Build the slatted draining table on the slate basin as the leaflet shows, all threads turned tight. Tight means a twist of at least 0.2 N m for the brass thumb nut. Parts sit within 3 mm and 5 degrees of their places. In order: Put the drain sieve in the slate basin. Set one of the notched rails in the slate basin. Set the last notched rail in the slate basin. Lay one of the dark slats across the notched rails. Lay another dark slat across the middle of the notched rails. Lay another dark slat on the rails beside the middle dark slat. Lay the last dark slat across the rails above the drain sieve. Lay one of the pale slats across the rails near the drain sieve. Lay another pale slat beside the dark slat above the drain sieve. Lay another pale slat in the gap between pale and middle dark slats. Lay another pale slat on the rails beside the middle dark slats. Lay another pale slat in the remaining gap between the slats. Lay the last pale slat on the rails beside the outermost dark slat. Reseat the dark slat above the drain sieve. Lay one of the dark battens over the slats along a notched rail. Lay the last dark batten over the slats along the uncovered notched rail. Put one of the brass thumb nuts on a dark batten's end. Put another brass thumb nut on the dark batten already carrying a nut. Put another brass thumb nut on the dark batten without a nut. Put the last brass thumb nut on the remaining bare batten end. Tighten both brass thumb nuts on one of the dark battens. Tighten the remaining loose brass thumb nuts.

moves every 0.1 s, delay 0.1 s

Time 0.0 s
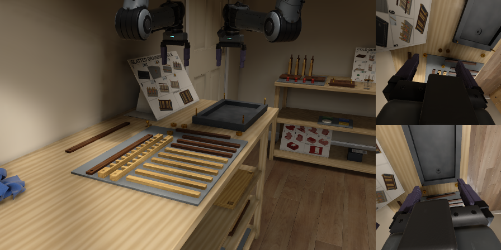C518 R543552609500600500591500459094e573506524 L484550605500600500591500459094e457505519

hold
B500498503
B501492511
B503485521
B504477531
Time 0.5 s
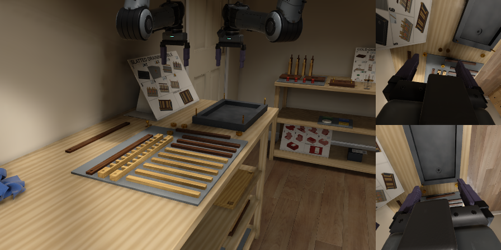C518 R543552609500600500592500461094e574506524 L484550603500600500592500461094e458505518

B506469541
B507463550
B508458558
B510454565
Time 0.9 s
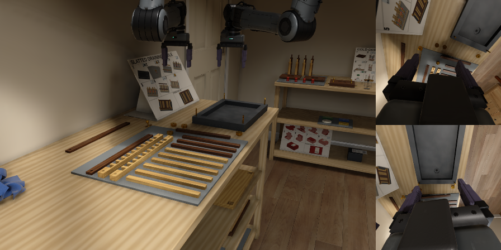C518 R544552608500600500597500474094e585506528 L487550595500600500596500474094e471505507

B511450570
B512447574
B512445576
B512444578
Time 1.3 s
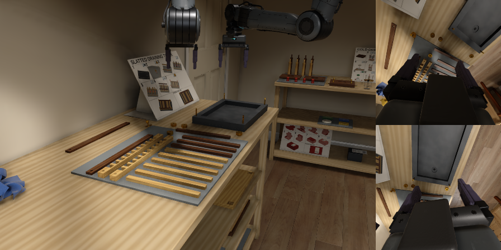C518 R546552607500600500600500496094e603506538 L493550581500600500600500496094e496505493

B512444577
B512446575
B512448572
B511451568
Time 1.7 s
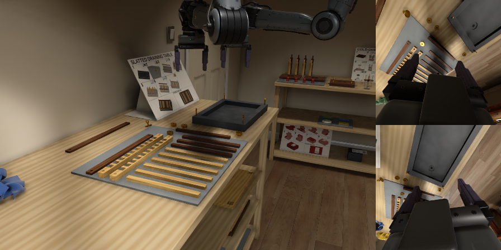C518 R548552606500600500598500519094e620506552 L503550569500600500598500519094e526505484

B509455562
B507461554
B506467546
B505474537
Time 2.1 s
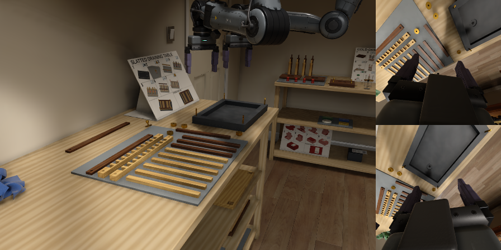C518 R550552606500600500593500537094e631506567 L512550561500600500593500537094e552505482

B504481527
B502488517
B501495507
hold
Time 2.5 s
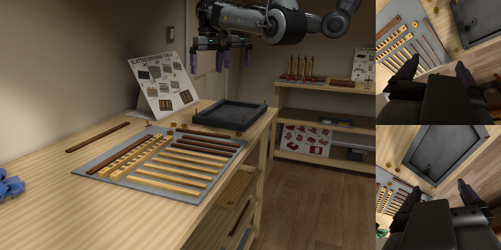C518 R550552607500600500590500544094e634506574 L516550559500600500590500543094e563505483

hold
hold
hold
R500502500 L500502500
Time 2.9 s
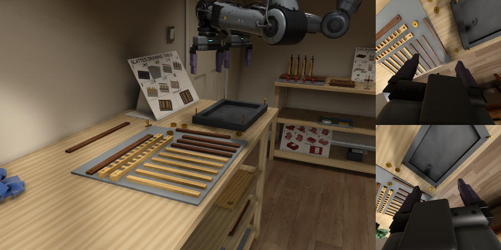C518 R550552606500600500590500543094e634506574 L516550559500600500590500543094e563505483

R500507500e500507500 L500507500e500507500
R500514500e500515500 L500514500e500515500
R500520500e500520500 L500520500e500520500
R500525500e500521500 L500525500e501520500
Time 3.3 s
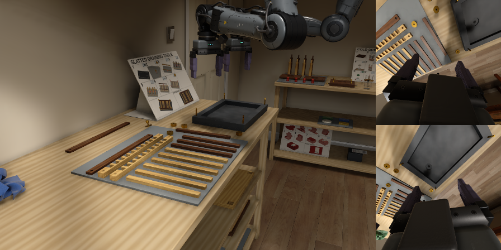C518 R550557606500600500590500543094e634510574 L516555559500600500590500543094e563508483

R500525500e500521500 L500525500e501520500
R500521500e500520500 L500521500e500520500
R500519500e500520500 L500519500e500520500
R500520500e500520500 L500520500e500520500
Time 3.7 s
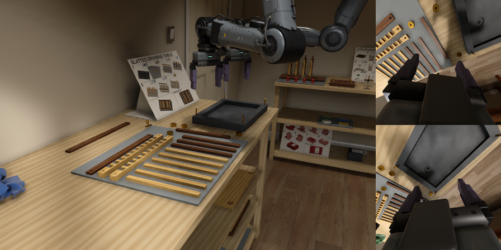C518 R550567606500600500590500543094e634519574 L516565559500600500590500543094e564517483

R500520500e500520500 L500520500e500520500
R500519500e500520500 L500519500e500520500
R500519500e500520500 L500519500e500520500
R500519500e500520500 L500520500e500520500
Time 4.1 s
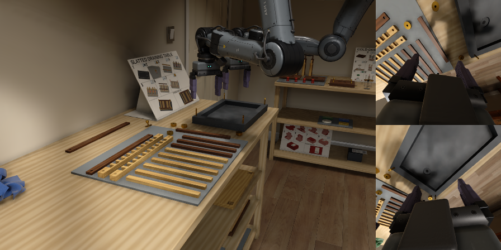C518 R550576606500600500590500543094e634528574 L516574559500600500590500543094e564526483

R500516500e500520500 L500517500e499520500
R500510500e500517500 L500510500e499517500
hold
hold
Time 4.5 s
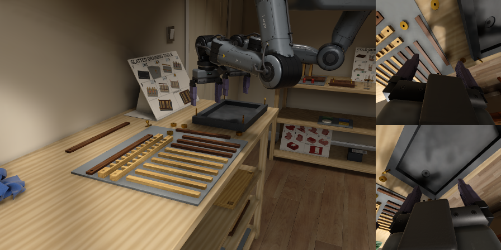C518 R550582606500600500590500543094e634536574 L516580559500600500590500543094e563535483

hold
hold
hold
R504502504500500501460 L496501503505500503460
R510503509500501501460 L490502507510500506460
